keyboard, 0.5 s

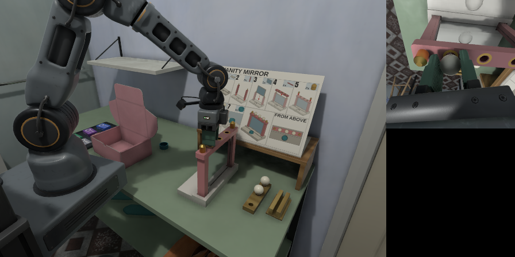R 48 311 592, 0 100 0, 31 0 95, 29. Base. Camera 523, -1 42 91, 100 1 0

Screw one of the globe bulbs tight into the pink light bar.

> e20 x2
